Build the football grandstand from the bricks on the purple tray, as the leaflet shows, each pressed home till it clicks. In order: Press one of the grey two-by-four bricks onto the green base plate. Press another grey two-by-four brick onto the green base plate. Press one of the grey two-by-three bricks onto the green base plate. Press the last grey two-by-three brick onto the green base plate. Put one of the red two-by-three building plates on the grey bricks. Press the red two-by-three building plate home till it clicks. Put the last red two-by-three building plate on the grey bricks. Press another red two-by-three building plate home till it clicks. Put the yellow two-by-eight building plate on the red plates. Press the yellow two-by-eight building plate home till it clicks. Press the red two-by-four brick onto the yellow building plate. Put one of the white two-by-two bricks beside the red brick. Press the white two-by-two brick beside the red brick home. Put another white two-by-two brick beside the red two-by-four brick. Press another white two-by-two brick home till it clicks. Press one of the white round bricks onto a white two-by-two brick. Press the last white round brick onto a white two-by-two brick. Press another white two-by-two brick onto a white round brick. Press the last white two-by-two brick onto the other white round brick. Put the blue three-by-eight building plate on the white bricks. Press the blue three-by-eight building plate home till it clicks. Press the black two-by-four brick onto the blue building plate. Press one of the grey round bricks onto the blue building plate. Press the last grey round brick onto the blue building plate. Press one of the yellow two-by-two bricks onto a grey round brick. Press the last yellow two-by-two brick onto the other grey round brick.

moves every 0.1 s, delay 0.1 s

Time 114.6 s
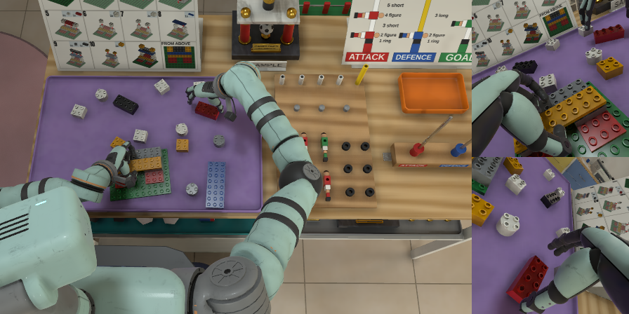C570 R485772390500600500407500536076t513495604i520584605m505584605e538721318 L440774348539592505514500401026t513487591i513435592m505463556e353741305

L500490499i500499500m500500503
hold
Lt501500500
hold
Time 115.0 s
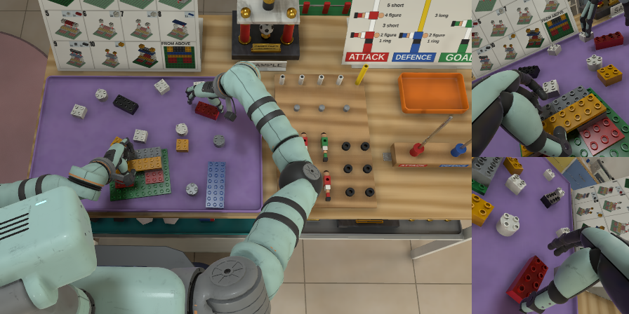C570 R485772390500600500407500536076t513495604i520584605m505584605e538721318 L440770348539592505514500401028t512489591i513433592m505463561e354740306

hold
Lt501501503i500497504m500500504
Lt501507509i502491511m499496519
Lt502514512i503484512m499476537
Lt499519509i505484508m500456537
Lt499515504i505492503m501455524
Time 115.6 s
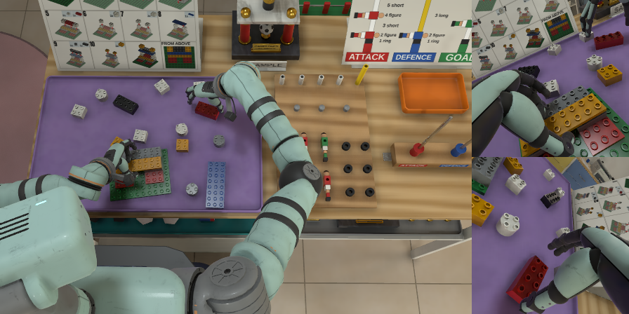C570 R485772390500600500407500536076t513495604i520584605m505584605e538721318 L440770348539592505514500401042t514495599i514422602m504460582e354740306

Lt499507500i504496500m501470507
Lt500503500i503498500m501483501
hold
hold
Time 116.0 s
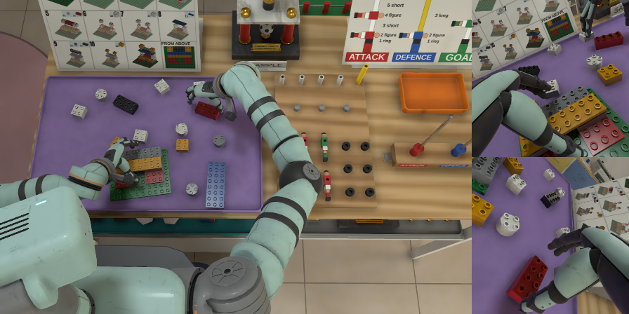C570 R485772390500600500407500536076t513495604i520584605m505584605e538721318 L440770348539592505514500401081t513510603i520411604m505413606e354740306

hold
L500498498499500501500t500498501i500502501m500503500
L500498497499500503500t499492501i500508501m500508499
L501498496499501504500t500491501i500511501m500512499
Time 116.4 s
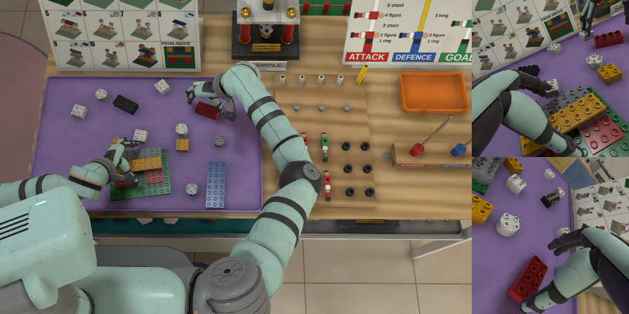C570 R485772390500600500407500536076t513495604i520584605m505584605e538721318 L440770348538592504514499401081t513510603i520411604m505411606e354740307

L501498495499501504500t500490501i500505500m500504500
L501497495498500505500t500498500i500504499m500505500
L501497495498500506500t500500499i500502500
L501498494498500506500t500501499m500503500
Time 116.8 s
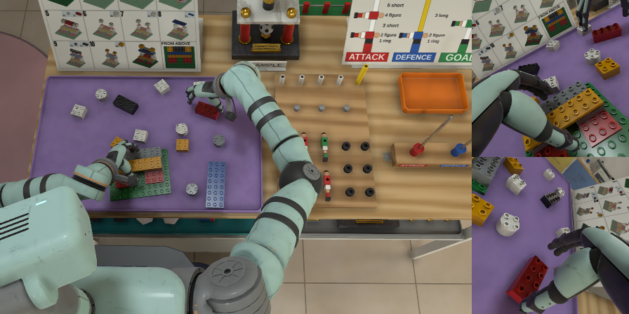C570 R485772390500600500407500536076t513495604i520584605m505584605e538721318 L440769346531595502513497401067t513501605i520422605m505420605e357741308

L501498493497501507500t500501500
L502497492497501509500t500495501i500503500m500503500
L502497491497501510500t500498500i499500500m499500500
L502498491497501509500i499500500m500501500
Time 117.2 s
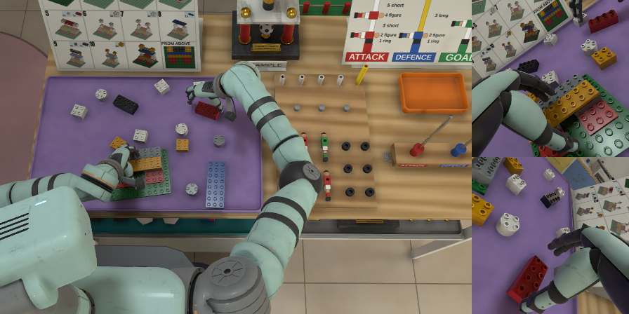C570 R485772390500600500407500536076t513495604i520584605m505584605e538721318 L440769343519598497513495401064t513500605i520424605m505424605e362742309

L502499492497500508500t500495500i500502500m500502500e514501503
L502499494498500506500t500502500i500499500m500499500e512501503
L501499495498500505500t500501500e510502501
L501499495498500505500i500498500m500498500
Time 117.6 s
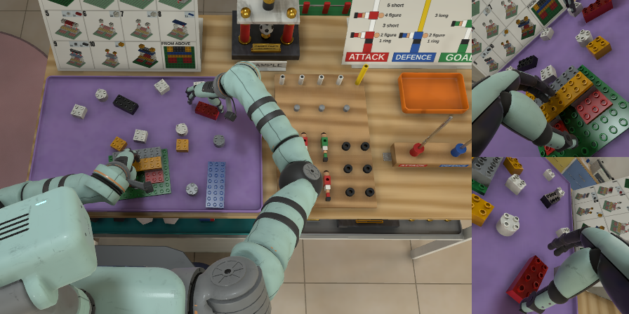C570 R485772390500600500407500536076t513495604i520584605m505584605e538721318 L441769340508599493513492401062t513498605i520424605m505424605e368743310

L501499495499501504500
L500501496499501503500
L500502497499500503500
L500503498
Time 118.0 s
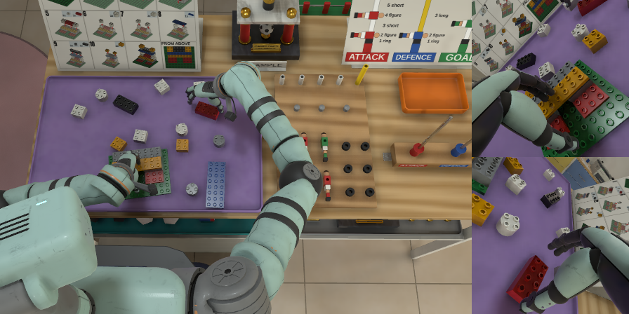C570 R485772390500600500407500536076t513495604i520584605m505584605e538721318 L441770339503600492513491401064t513499605i520423605m505423605e372745310

L500503499
L499503499
L499503499
L499503499
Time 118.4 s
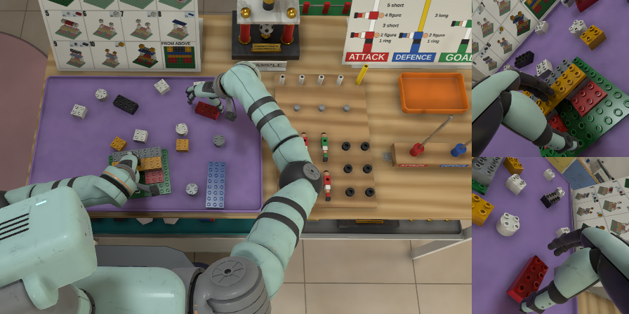C570 R485772390500600500407500536076t513495604i520584605m505584605e538721318 L441772339501600491513491401064t513499605i520423605m505422605e372745309

L499505498
L499506499
L499508499
L499509499i501499500
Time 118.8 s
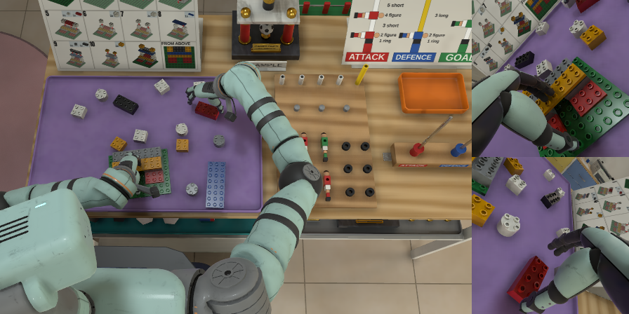C570 R485772390500600500407500536076t513495604i520584605m505584605e538721318 L441772339501600493513493401064t513499605i520423605m505423605e372745309

L499511499
L499512499
L499512498m501499502
L499512498m501498502
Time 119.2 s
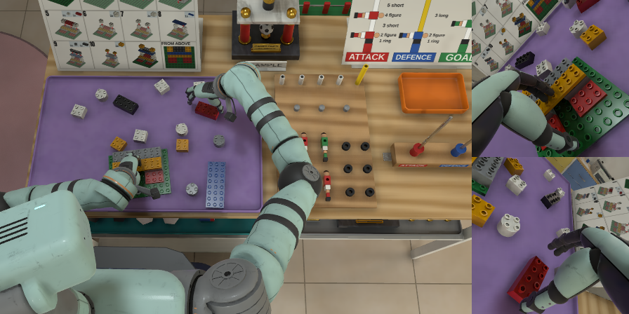C570 R485772390500600500407500536076t513495604i520584605m505584605e538721318 L441773339501600495513495401064t513499605i520423605m505423604e371745309

hold
L499511499i501498500
Lm501497502
L499510499i501497500
L499505499497500500500
L499499499499500499500m501496502
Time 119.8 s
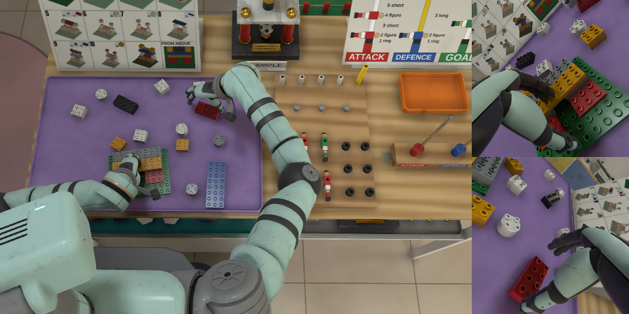C570 R485772390500600500407500536076t513495604i520584605m505584605e538721318 L441773339501600496513496401063t513499605i520424605m505424604e371745309

L499492499499500499500i501497500
L499488499i501497500m500496501e503498502
L500490499i500499500m500499500
L500495498i499501500m499502499
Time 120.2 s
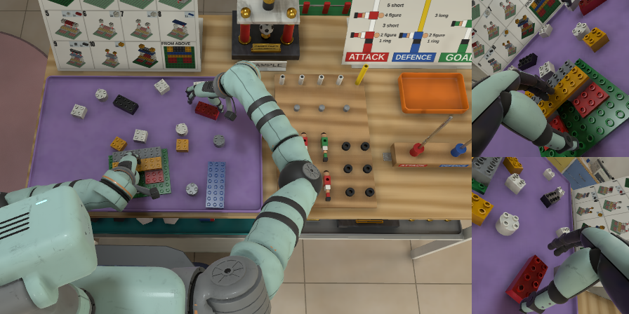C570 R485772390500600500407500536076t513495604i520584605m505584605e538721318 L441771339501600496513496401066t513499605i521421605m506420606e372745309

Li499502500
hold
hold
hold
hold
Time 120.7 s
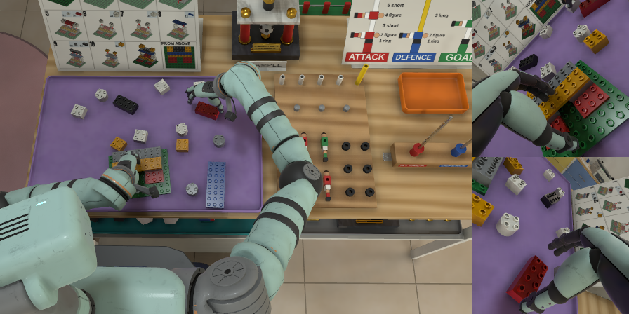C570 R485772390500600500407500536076t513495604i520584605m505584605e538721318 L441770339501600495513495401065t513499605i520422605m505422606e372745309

hold
L499499499
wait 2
R500502499 L493497501500502500500t500501500i500499500m500499500
R500506499 L485494503501503500500
R500509500500500499500 L473492507501506500500
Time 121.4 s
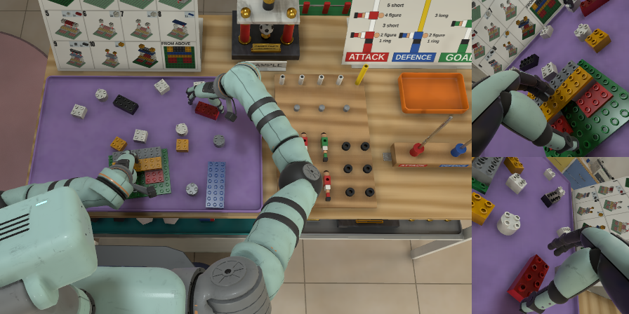C570 R485773390500600500407500536076t513495604i520584605m505584605e538721318 L439769339501600495511495401065t513500605i520422605m505422606e370745309

R500511500 L462490510501508500500
R499510499 L455487512501509500500
R499507499500500500500t500504500i500497500m500497500 L452486513501511501500
R500504499t500506500i500495500m500495500 L452486513501511501500
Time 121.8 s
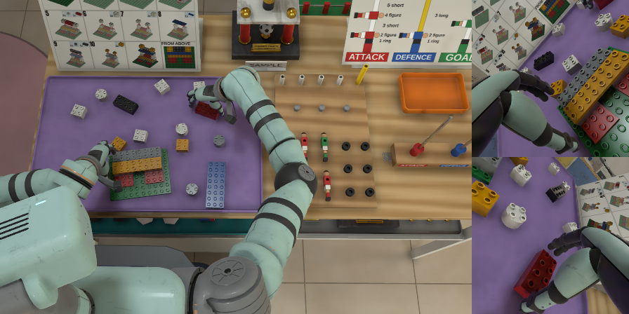C570 R485778390501600500407501536076t513496604i520584605m505584605e536723318 L422765345500600497498497400066t513500605i520421605m505421606e352736309

R500501499m500495500 L452487513501510500500e449462482
Rt500505500i500496500m500495500 L452487513501511500500
R500499498t500506500i500496500m500495500 L453487513501511500500
Rt500506500i500496500m500495500 L456487513501510499500
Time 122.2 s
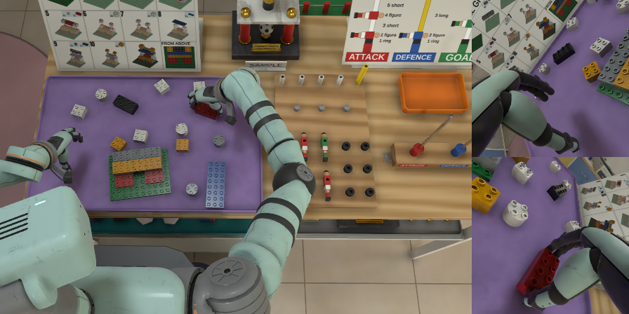C570 R485779390500600500407500536063t513502604i520578606m505578605e535724318 L400760351499600499481499402066t513500605i520421605m505421606e329720301

R501499499t500501500i500496500m500499500 L460488512501509499500
Rt500505500i500499500m500498500 L471491508501506500500
Rt500512500i500496500m500495499 L483494504501504500500
Rt500520499i500493500m500491499 L492497502
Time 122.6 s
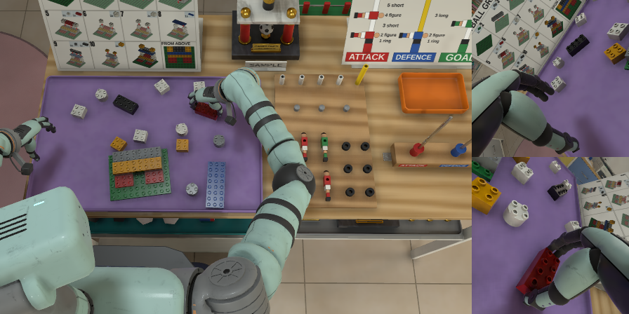C570 R485779390501600500407501536061t513503604i520576605m505577605e536724318 L385755356500600500470500405066t513500605i520421605m505421606e317705291

R500499499t501520499i499492500
Rt501520498i499490500m500490499
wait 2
Rm500490499
L501498499
L502498498
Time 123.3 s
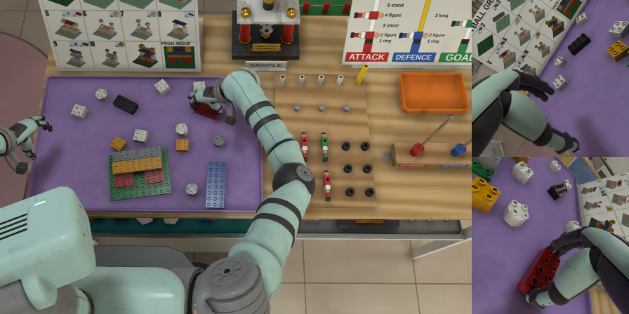C570 R485780390501600500407501536058t513505604i520576605m505576605e535724318 L383755356500600501469501405066t513500605i520421605m505421606e316704289

hold
hold
hold
R500493499
R499487497500499500500
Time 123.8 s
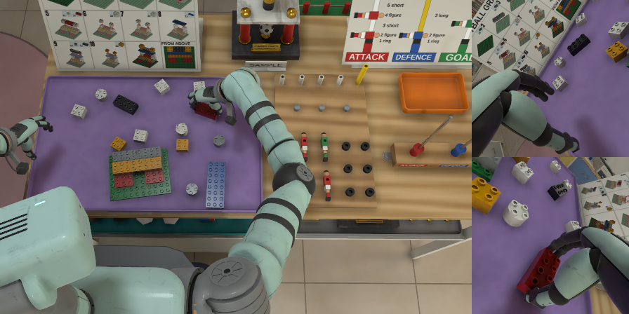C570 R485780390501600500407501536058t513505604i520576605m505576605e535724318 L384755356500600501469501405066t513500605i520421605m505421606e316704290

R491483491500497500500
R480482485500494500500
R470484478500490500500
R464486473500488501500 L500499499
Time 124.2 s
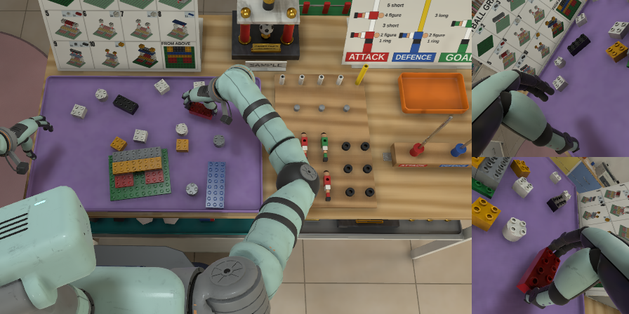C570 R482774388501600500406501533058t513505604i520576605m505576605e537722318 L384755356500600501469501405066t513500605i520421605m505421606e316704290

R461488470499487501500
R459489470499487500500
R459491470500487500500
R460493470500487501500
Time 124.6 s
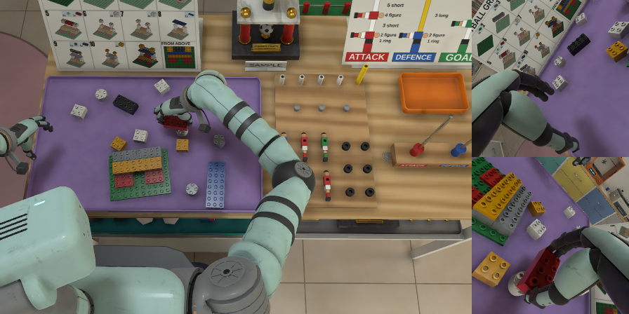C570 R463769375501600500401501513058t513505604i520576605m505576605e534723320 L384755356500600501469501405066t513500605i520421605m505421606e316704290

R460496470499487501500
R461498471499487501500
R468502475500489501500
R476505481500492500500
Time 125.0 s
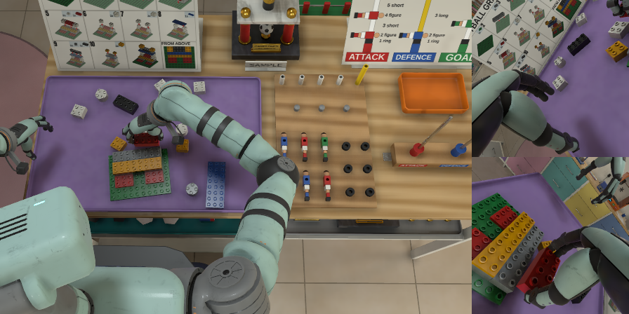C570 R447767364500600500400500495058t513505604i520576605m505576605e526724322 L384755356500600501469501405066t513500605i520421605m505421606e316704290

R487507489
R497508496
R501504499500500501500
R501500499
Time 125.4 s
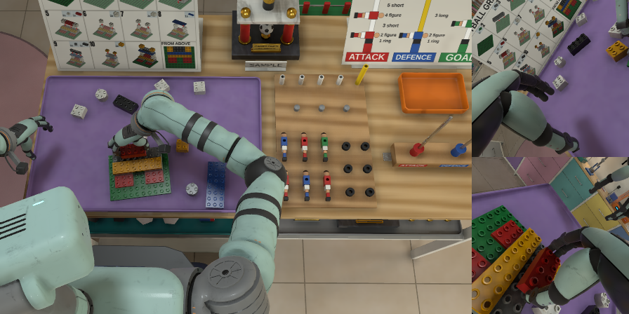C570 R438770357501600500401501486058t513505604i520576605m505576605e521726322 L383755356500600501469501405066t513500605i520421605m505421606e316704290

hold
hold
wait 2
R502498499
hold
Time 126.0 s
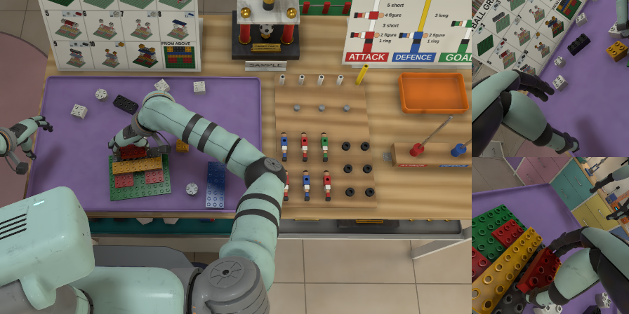C570 R438771357500600500401500486058t513505604i520576605m505576605e521727322 L383755356500600501469501405066t513500605i520421605m505421606e316704290

hold
hold
R503499497
R504500496501500499500
R504500497
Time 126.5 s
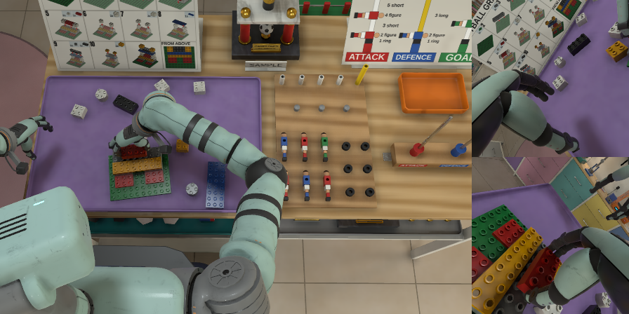C570 R439771357500600500401500486058t513505604i520576605m505576605e522727322 L383755356500600501469501405066t513500605i520421605m505421606e316704290

R503500497
R501501498
R500501499
R501501499
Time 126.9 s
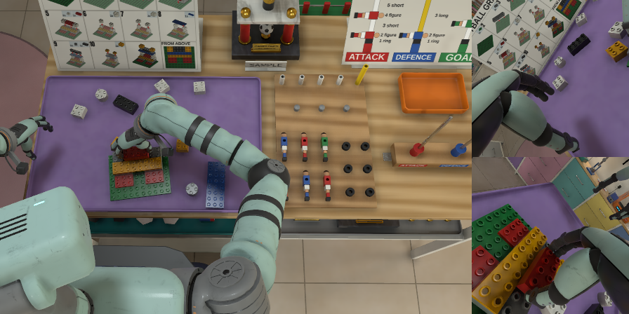C570 R440772356501600500401501486058t513505604i520576605m505576605e523727321 L383755356500600501469501405066t513500605i520421605m505421606e316704290

R501502499
hold
hold
R501503499t501524497i500488500m500488499
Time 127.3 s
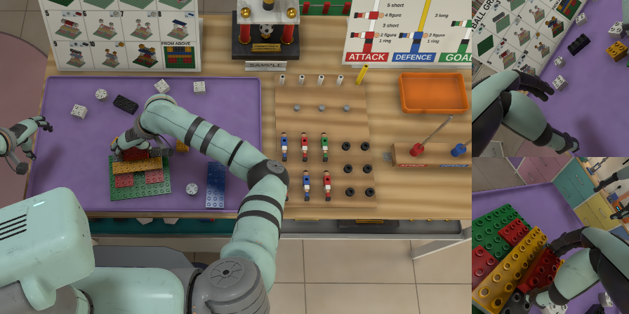C570 R439773356501600501401501486058t513505604i520576605m505576605e522727321 L383755356500600501469501405066t513500605i520421605m505421606e316704290

R501505499t502536492i499482499m500482497
R501506499t502541490i499480499m499480497
R501508499t503542489i499478498m499478496
R501510499
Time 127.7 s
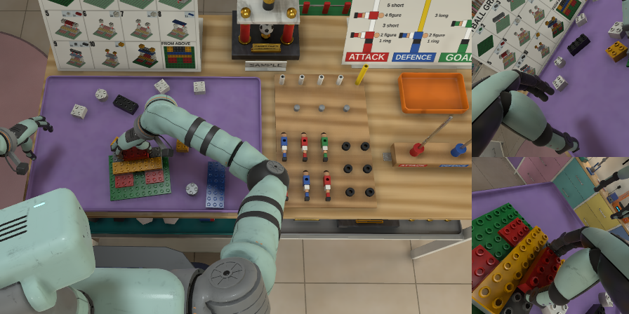C570 R439773356500600501401500486057t513505604i520575605m505575605e522728321 L384755356500600501469501405066t513500605i520421605m505421606e317704290

R502511500
R502509500
hold
hold
R501503499
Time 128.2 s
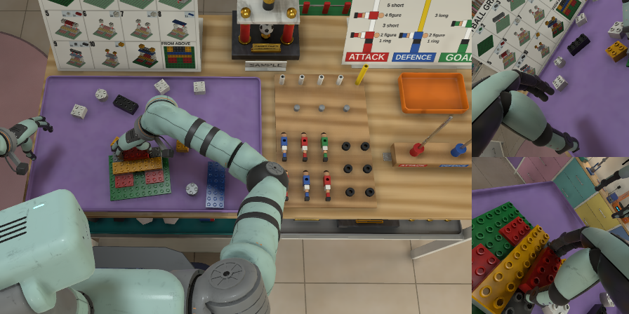C570 R439774356500600501401500486057t513505604i520575605m505575605e522728321 L384755356500600501469501405066t513500605i520421605m505421606e317704290

R501499499t502533494i499484500m500484498
R501498499500500500500t500512500i500495501m500494500
Rt500499500i500501500m500501500
R501498499t500499500i500501500
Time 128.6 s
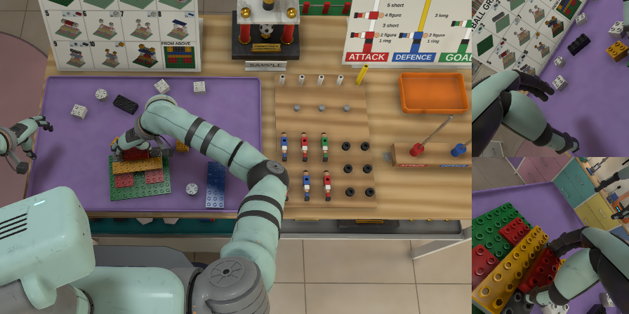C570 R439774356500600500401500486059t513504605i520576605m505575605e522728321 L383755356500600501469501405066t513500605i520421605m505421606e317704290

Rt500499500i500502500m500502500
Rt500499500i500502500m500502500
R501497499t500495499i500505500m500505500
R501496499t500492499i500506500m500508500
R501494499t500494500i500504500m500505500
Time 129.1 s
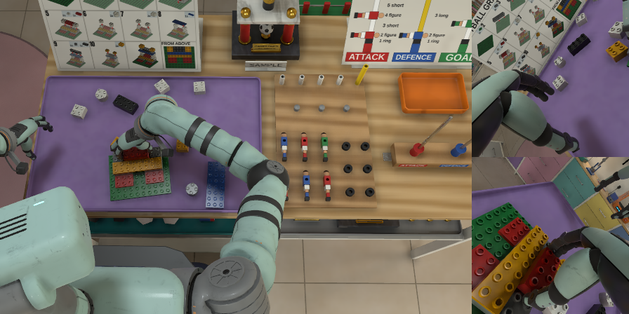C570 R439773356500600501401500486065t513501604i520579605m505579605e522728321 L383755356500600501469501405066t513500605i520421605m505421606e316704290

R501489499t500498500i500499500m500501500
R501486499t500501501m500497500
R501490499
Rt500501500
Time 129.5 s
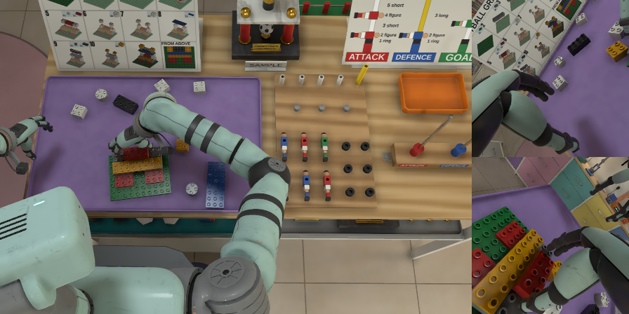C570 R439769356500600501401501486074t513496604i520581605m505583605e523726322 L383755356500600501469501405066t513500605i520421605m505421606e316704290

Rt500501500
hold
R501498499t500503500i500497500m500497500 L501499500t500499500i500503500m500502500
R502494500500501500500t500508500i500492500m500491500 L503501505t500494500i500509500m500508500
R504491503500504500500t500512500i500488500m500488500 L506505512t500490500i500511500m500511500
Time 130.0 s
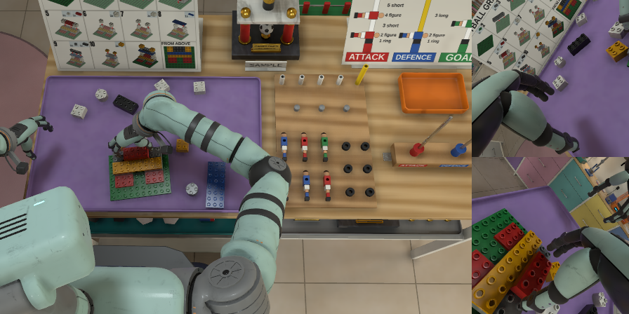C570 R439769356500600501401500486070t513498604i520580605m505581605e523725322 L383755356500600501469501405066t513500605i520422605m505422606e317704290

R509492509500509500500t500512500i500489500m500489500 L510510524t500490500i500505500m500505500
R513494515500513500500t500509500i500496500m500496500 L514515534t500500499m500501500
R515496518500516500500t499500500i500499500m500499500 L516519540500500501500t500498500i500503500m500503499
R516498519500518501500t500501500i500498500m500499500 L517520543t500501500i500502500m500503500
